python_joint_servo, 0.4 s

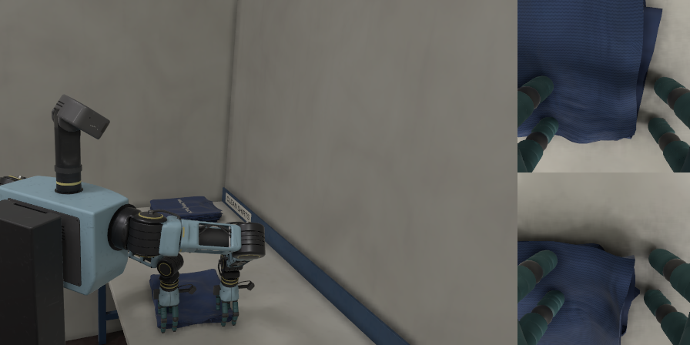R joints 81 49 -120 87 -95 47 0, 483 -275 819, 8 7 -99, -75 -65 -10, 68, tips 18 -42 131, 19 42 131, -19 42 131, -19 -42 131. L joints 56 -10 -97 69 53 -82 127, 354 -116 819, 8 7 -99, -75 -65 -10, 75, tips 19 45 131, 19 -46 131, -19 -46 131, -19 46 131. Torso joints 780. Base. Camera -802 -867 1750, 89 36 -27, 39 -92 9
right.servo_j([1.417, 0.850, -2.100, 1.510, -1.655, 0.821, 0.003])
right.gripper.move(0.068)
right.move_thumb(0.018, -0.042, 0.131)
right.move_index(0.019, 0.042, 0.131)
right.move_middle(-0.019, 0.042, 0.131)
right.move_ring(-0.019, -0.042, 0.131)
left.servo_j([0.971, -0.180, -1.701, 1.202, 0.932, -1.427, 2.215])
left.gripper.move(0.075)
left.move_thumb(0.019, 0.045, 0.131)
left.move_index(0.019, -0.046, 0.131)
left.move_middle(-0.019, -0.046, 0.131)
left.move_ring(-0.019, 0.046, 0.131)
torso.move(0.780)
base.move(0.000, 0.000, 0.000)

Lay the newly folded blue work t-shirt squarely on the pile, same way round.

right.servo_j([1.410, 0.841, -2.098, 1.497, -1.652, 0.817, -0.001])
right.gripper.move(0.046)
right.move_thumb(0.019, -0.031, 0.131)
right.move_index(0.019, 0.030, 0.131)
right.move_middle(-0.019, 0.030, 0.131)
right.move_ring(-0.019, -0.030, 0.131)
left.servo_j([0.969, -0.182, -1.706, 1.190, 0.930, -1.423, 2.209])
left.gripper.move(0.053)
left.move_thumb(0.019, 0.034, 0.131)
left.move_index(0.019, -0.034, 0.131)
left.move_middle(-0.019, -0.034, 0.131)
left.move_ring(-0.019, 0.034, 0.131)
torso.move(0.779)
